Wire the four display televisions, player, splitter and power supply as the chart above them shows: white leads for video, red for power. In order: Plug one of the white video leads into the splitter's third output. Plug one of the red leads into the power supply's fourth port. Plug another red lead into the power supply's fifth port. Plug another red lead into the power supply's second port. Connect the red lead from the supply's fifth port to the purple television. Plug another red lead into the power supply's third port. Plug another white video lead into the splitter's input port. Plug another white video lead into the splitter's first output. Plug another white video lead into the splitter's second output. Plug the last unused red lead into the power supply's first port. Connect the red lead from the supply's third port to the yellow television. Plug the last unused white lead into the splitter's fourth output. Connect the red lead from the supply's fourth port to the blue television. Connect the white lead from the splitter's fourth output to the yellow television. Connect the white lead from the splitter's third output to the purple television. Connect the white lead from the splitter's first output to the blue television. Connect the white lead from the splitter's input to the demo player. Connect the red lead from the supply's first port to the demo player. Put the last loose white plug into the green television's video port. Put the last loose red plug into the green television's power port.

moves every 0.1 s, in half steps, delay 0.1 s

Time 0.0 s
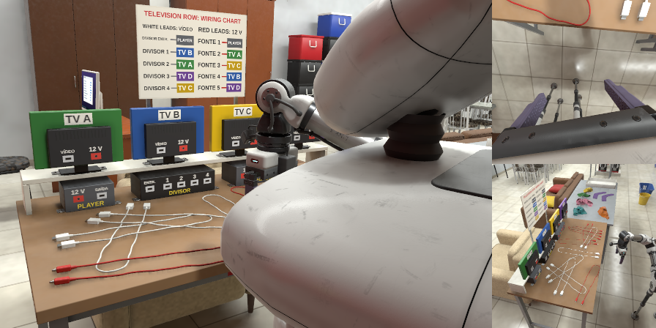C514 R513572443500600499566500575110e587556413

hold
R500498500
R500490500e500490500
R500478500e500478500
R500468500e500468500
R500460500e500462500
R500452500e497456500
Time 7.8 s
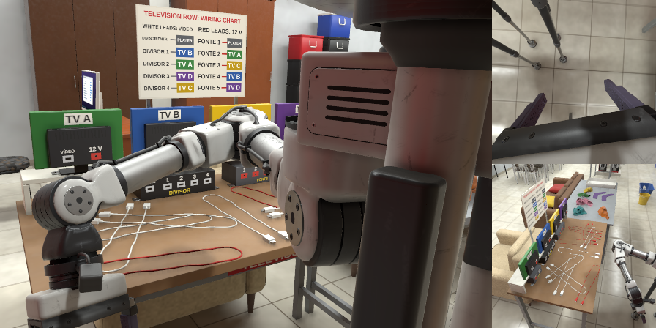C514 R457597355525591467432492427110e500531444

R534480497499488482500
R524484499499490487500
R516490499500494492500
R507494499500498494500
hold
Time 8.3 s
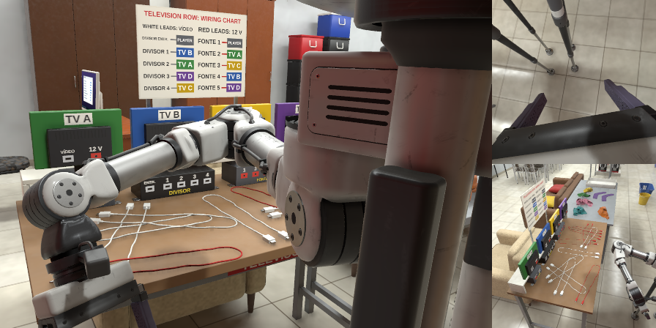C514 R464593355539587469438500421110e497531443

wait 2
B501499499
B503496498
B505492497
B507487495
R501500501 B510483493
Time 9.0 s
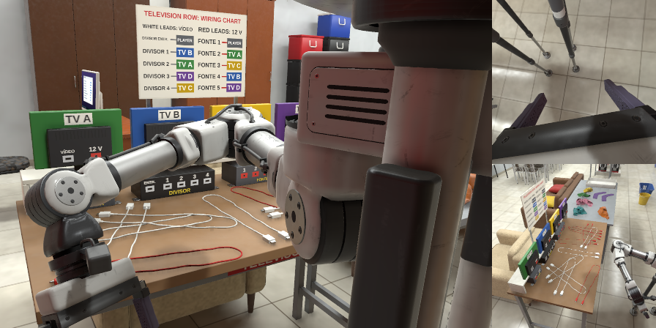C514 R464593357539587469438500421110e497531445

B512480492
B514476491
B516473489
B519470488
B520467487
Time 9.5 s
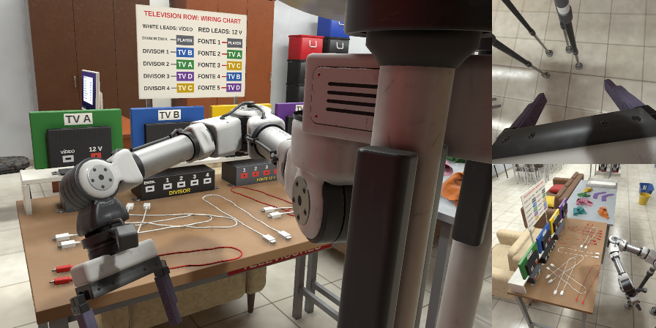C514 R468592374538587468436500424110e504531460

B521464486
B523462485
B524460484
B525458483
B525456482
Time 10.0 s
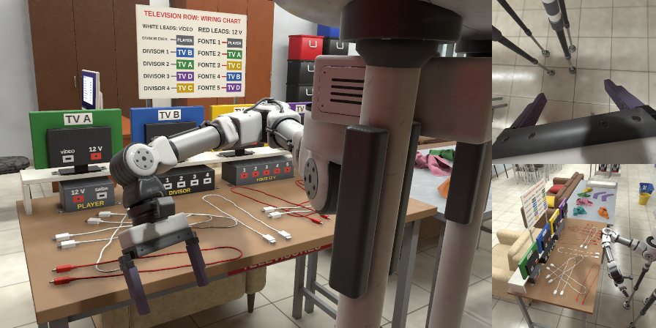C514 R475592402537587466432500427110e516531486

B526455482
B527455482
B527455482
B527455482
B526456482
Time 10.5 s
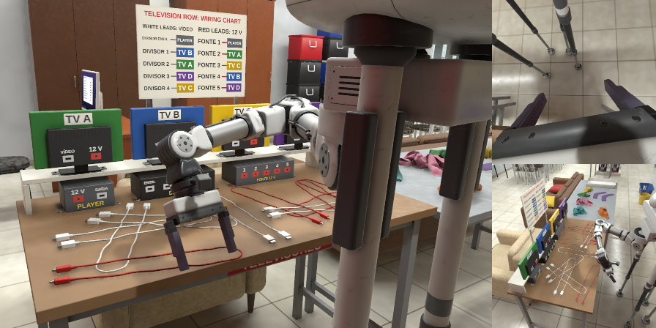C514 R487593435534587463427500432110e533531517

R500500500 B526456483
B525457483
B524459484
B523461484
B522463485
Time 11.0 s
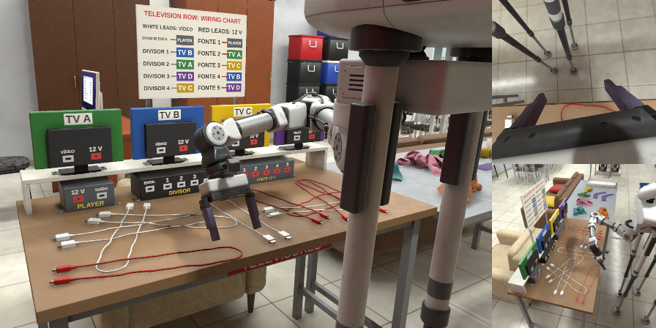C514 R500593467532587461422500437110e552531545

B521466486
B519469488
B517472489
B515475490
B513478491
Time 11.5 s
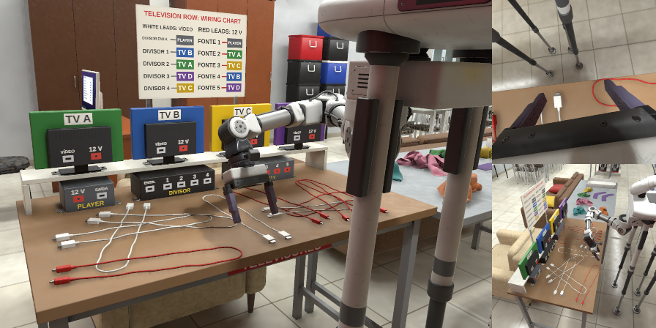C514 R511593491530587460419500441110e567531567

B511482493
B508486494
B506490496
B504494497
hold
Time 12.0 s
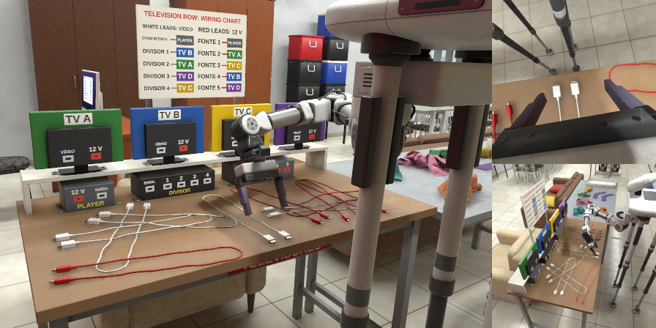C514 R518593503529587459418500443110e575531577

hold
hold
hold
hold
R501516499500504500460
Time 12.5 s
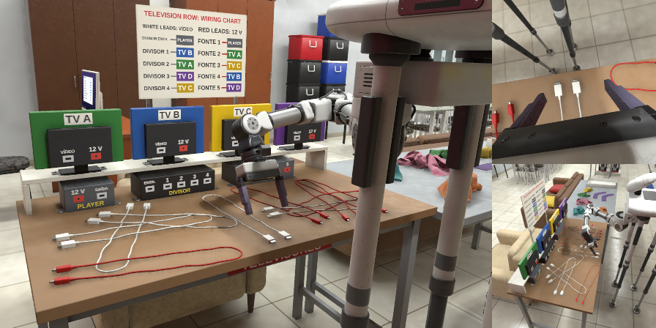C514 R518593504529587459418500443110e576531578

R503534494500506500460
R503544494500506500460
R503544494500506500500e501516501
R503546497500506500460e500514500
R501544499500502500460
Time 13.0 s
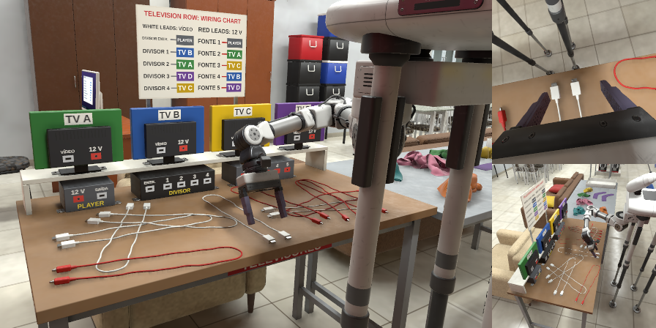C514 R519601503527586457415500447089e576535578

R500538500500500500461
R500528500
R500514500
hold
hold
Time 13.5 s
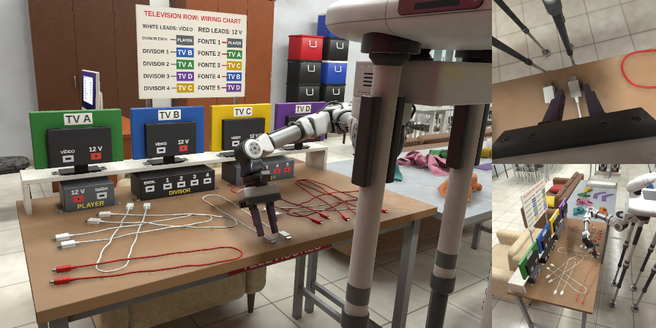C514 R519609502527586457415500448036e576540578

hold
R499504499
R499508499
R497510500
R497508500
R500508500
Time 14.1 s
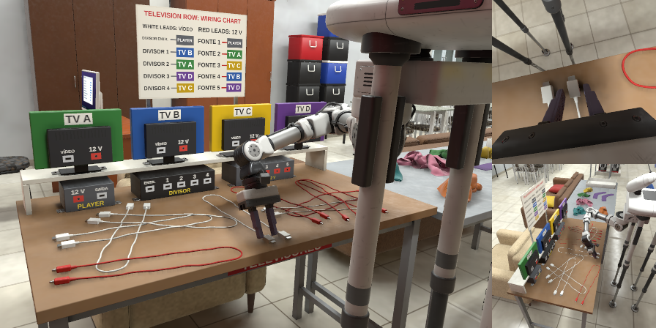C514 R519611502526586457415500448036e575540578

R501510499
R500510500
R500510500
R500500500
hold
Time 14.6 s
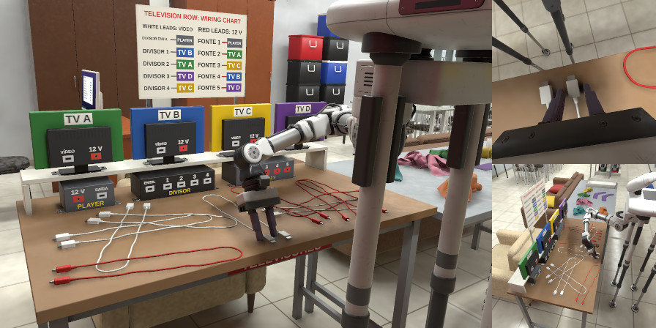C514 R519612502527586457415500448035e575541578

hold
hold
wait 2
R499500499500500500465
hold
hold
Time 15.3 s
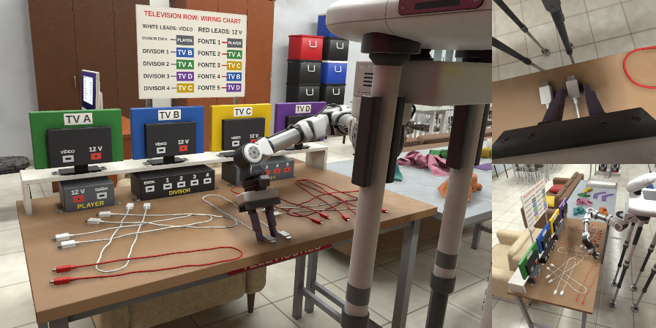C514 R519612502527586457415500448036e575542578

hold
hold
hold
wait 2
R500478500
R499452504501504501500
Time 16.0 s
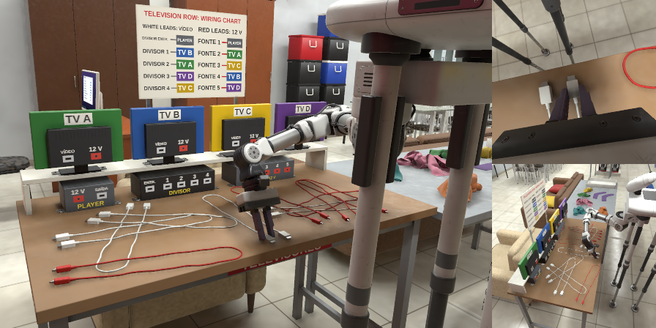C514 R519612502527586457415500448020e575542578

R490430515500522503500
R480424528499542501500e558454499
R471440542499562499500e572458496
R464462555499578499500e581472491
R460474559499586501500e585478487
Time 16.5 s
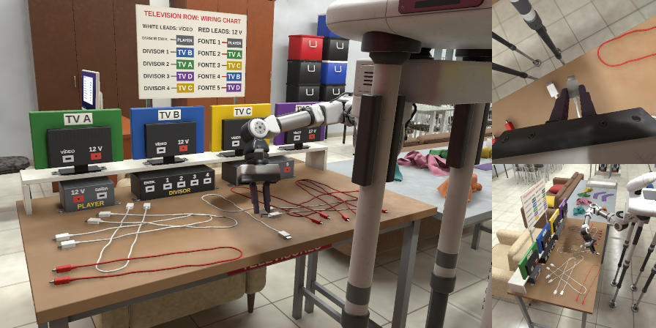C514 R514596509509587451402500481020e586532578

R458476560499588501500e577470484
R460478559499588501500e562462481
R458480560500586500500e550454482
R460484562500586500500e534444481
R460486562499588501500e520430478
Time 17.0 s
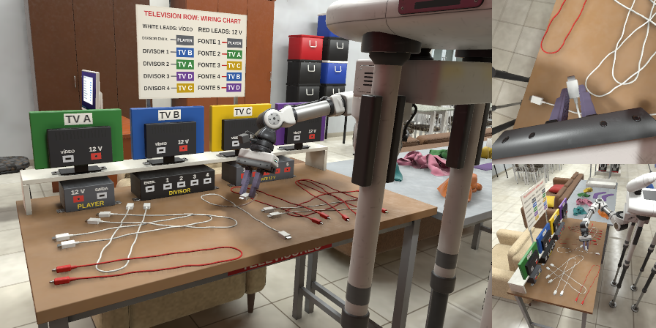C514 R502590525471587460419500559020e604524574

R460490559499588501500e504434482
R461494558499586501500e489454489
R461498558499584501500e479486501
R463502556499584501500e467502510
R461506558499586501500
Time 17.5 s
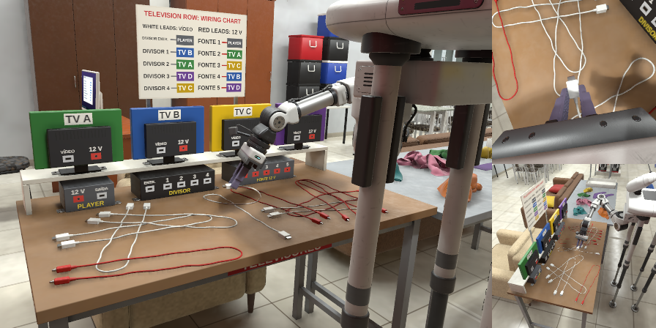C514 R492589541451587493486500599020e604511570

R461512560499588499500
R461516560499588499500e418512519
R461518560500588500500e407514516
R457524570500584500500e402520512
R451532582500576500500e405532509
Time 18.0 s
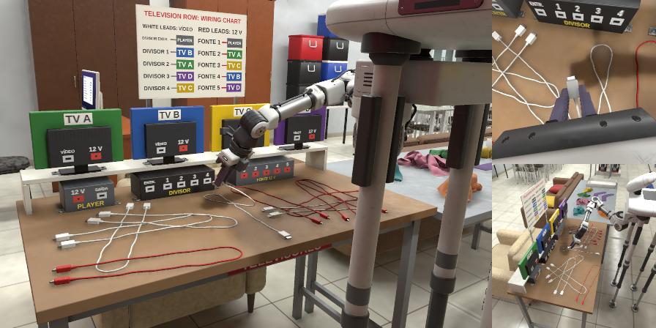C514 R481592557461587530561500579020e585514574

R448538587500554500500e421536505
R450540586501532499500e441532502
R455538580501516499500
R460534570
R468528553
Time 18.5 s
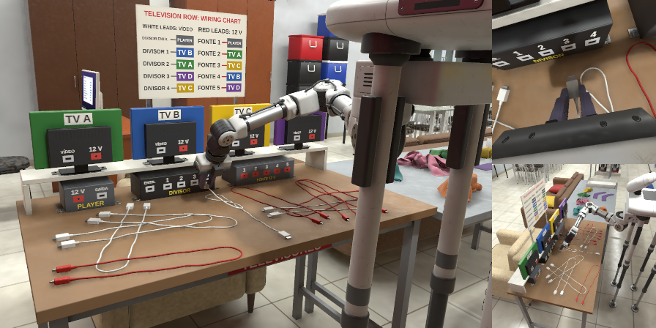C514 R468601580474587543585500552020e567522576

R481520535
R491510517
R497504506499500499500e493498499
hold
R501500499
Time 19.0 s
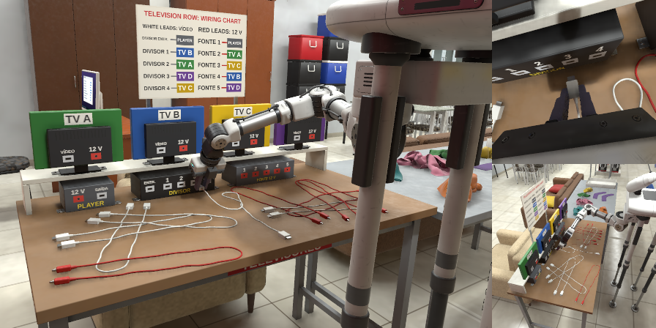C514 R464605586475587543585500552020e563527576

hold
hold
R499498507
R497496514500502500500
R496496518
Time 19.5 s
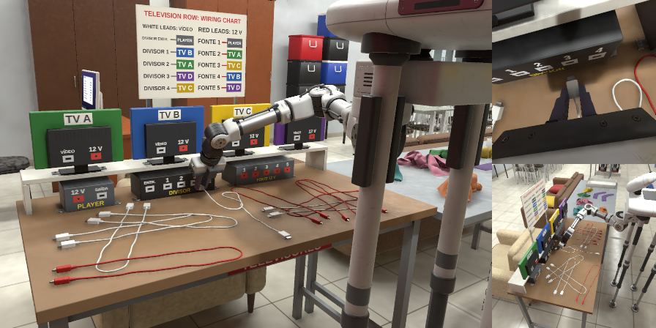C514 R464604587475587542586500552020e563526576

R494496517
R493498515
R493500513
R494500511
R494500508
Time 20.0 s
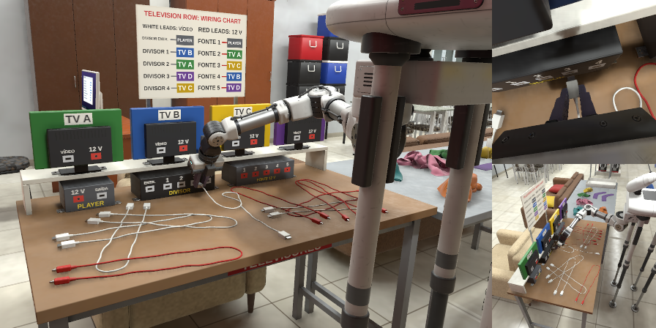C514 R462604591475587543586500551020e563527576

R493500510
R493500513
R491500514e493498499
R491500517501500501500e493498499
R489500520e493500499
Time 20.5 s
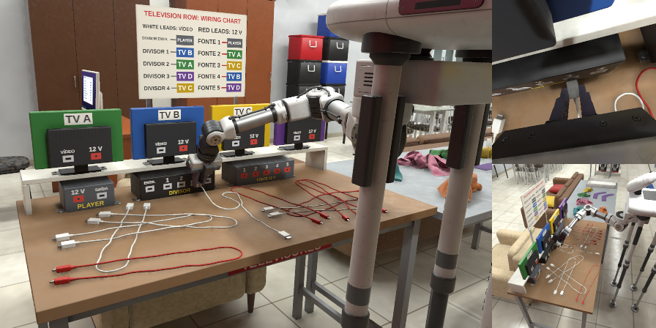C514 R461604593475587542586500551020e561528576

R488500523
R491500517
hold
R497500508
R501500501
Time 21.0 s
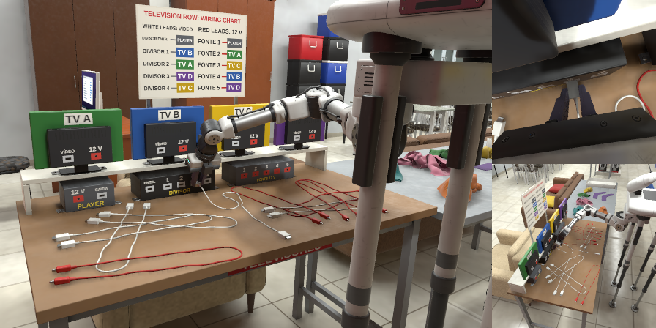C514 R460604594476588541586500551020e560528575

hold
R501500501
hold
hold
R501500501500500500515
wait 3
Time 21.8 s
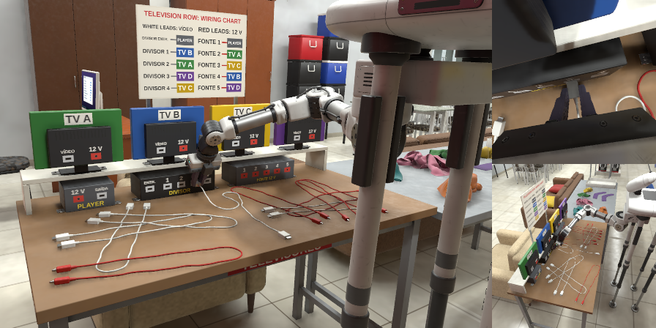C514 R460604594474587542586500551020e561528576

hold
hold
R504492490
R512476477
R524462459500500500492e521466499
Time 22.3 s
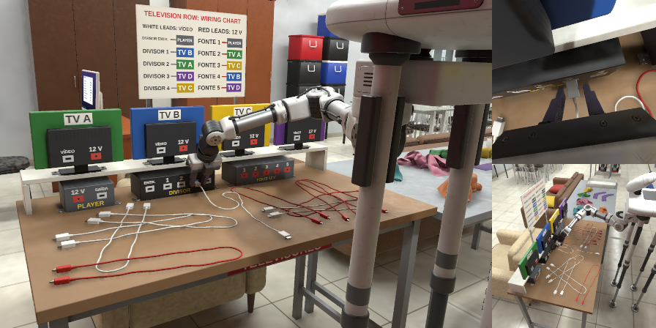C514 R461603594475587542586500551035e562527576

R536452440e528456497
R549448421500498500500e538452496
R562448409500494500500e548452495
R579456412500480500500e575456494
R595466426500462500500e610462490
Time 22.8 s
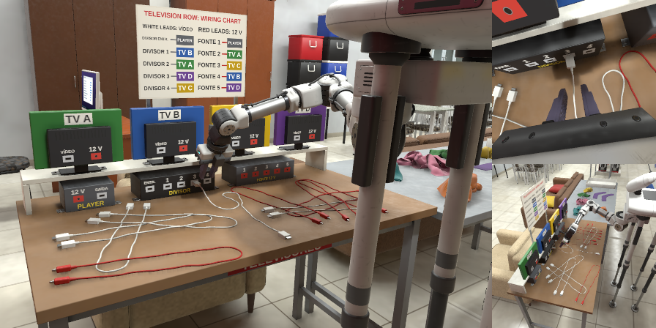C514 R472591576473587542585500553027e571516575

R609478446500444500500e653474482
R619490464501426499500e683488463
R618498477501420499500e684496445
R605502484500426500500e659498434
R595502485500434500500e634504431
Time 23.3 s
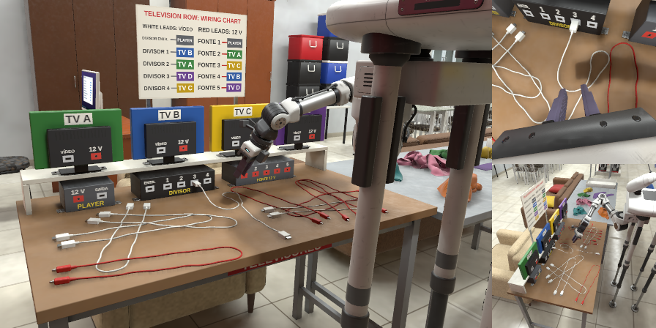C514 R501586563456587523545499589027e611510568

R592504488501438499500e619532433
R591504490501438499500e612584440
R592508488500436500500e602628442
R601510485500430500500e588650436
R613512484499422499500e567618434
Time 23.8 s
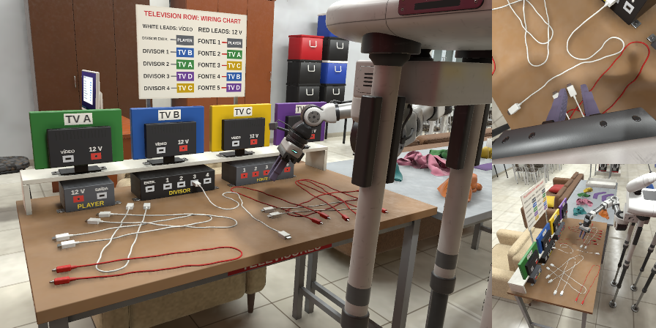C514 R525587559450587495488499599027e643525550

R622514481500416497500e547570440
R626516480500414497500e533536451
R627518479500412497500e527520459
R627518479500412497500e517496469
R626520480500414497500e519482470
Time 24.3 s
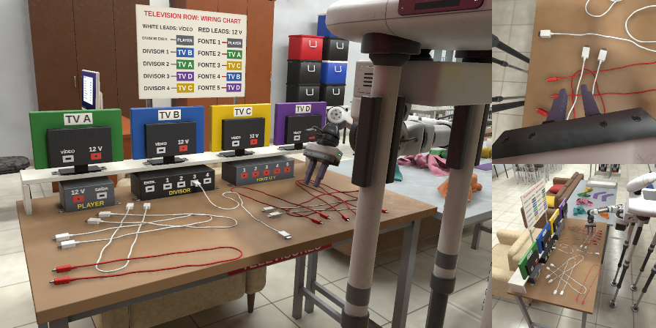C514 R557591554468587462423499563027e656544535

R625520481500416497500e514482472
R612520485497424497500e513470479
R592514488499436499500e510436482
R568512492500454497500e504436487
R544504496501470499500e500456492
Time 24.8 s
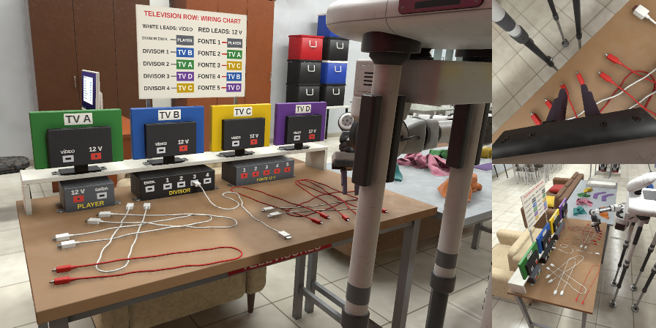C514 R587595549500586449400499498027e660536527

R521504499501484499500
hold
hold
hold
R499518499499500499500
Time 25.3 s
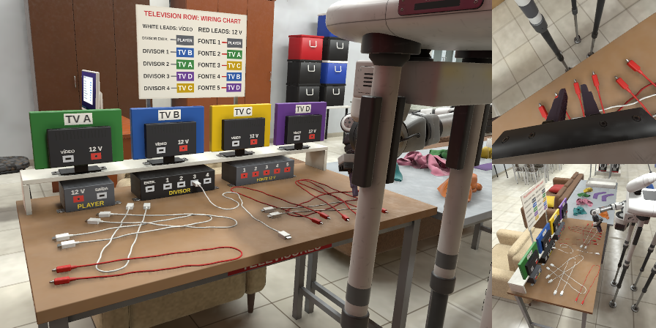C514 R593596549508587451401500483027e661531526

R497538494499498499500
R497550494500494500500
R497552494500494500500
R497546497e494520511
R499538499
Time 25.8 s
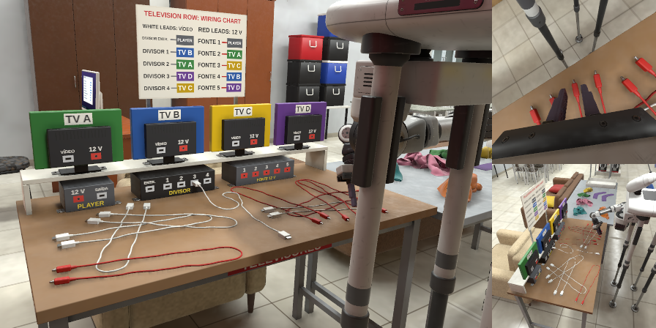C514 R592606548510586450402500480027e660537528

R500530500
R499524499500498500473
R500514500
hold
hold
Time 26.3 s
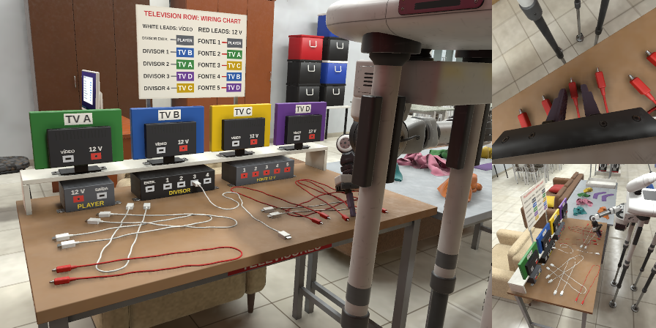C514 R592612547511586450402500480027e659540530

hold
hold
hold
hold
hold
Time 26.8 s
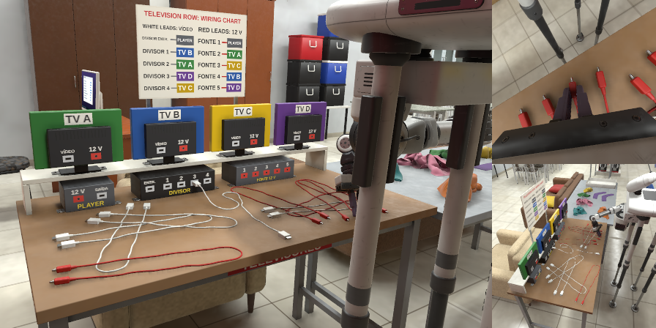C514 R592612548511586450402501480012e659540530

R499484499501502501500
R496460501501506501500
R490434515501520501500
R480424531500540503500e504464490
R470438549499564501500e500470497
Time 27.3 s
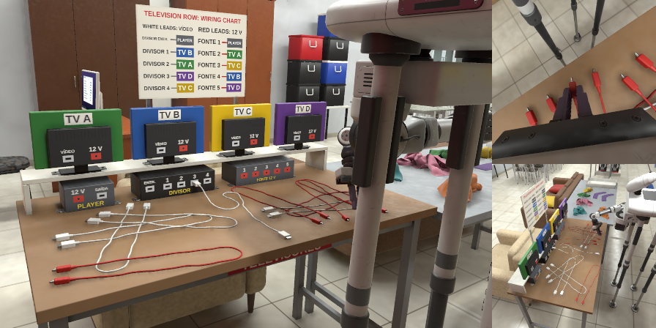C514 R591604549507587451401500486012e660536528

R463458562499580501500e499488499
R458472569499586501500e501496496
R458476569501588501500e504494487
R458476569501588501500e504488487
R458480569501588501500e506488486
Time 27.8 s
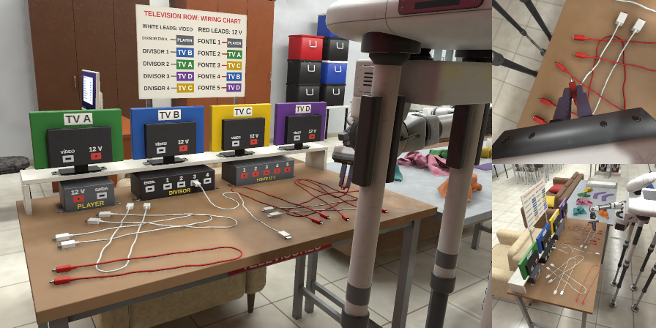C514 R581593565473587458416500554012e661532526

R460486570501588501500e503482489
R460492570500588503500e499480496
R460494570500586503500e497466497
R458498569501586501500e490456507
R458506569501586501500e479442518
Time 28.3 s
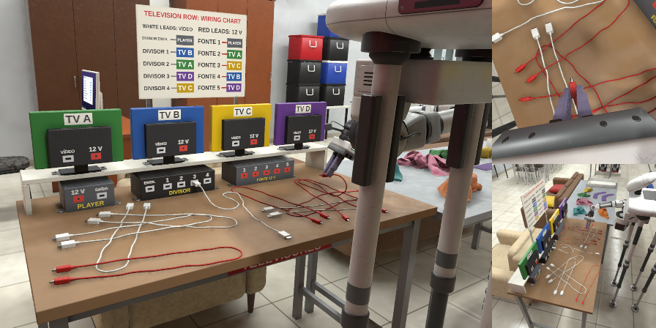C514 R570589584451587490481500598012e661526525

R460510568501586501500e464424532
R461514560501578501500e453416541
R466514553501568501500e446428548
R466516553500564500500e451472556
R458524569500564500500e458532575
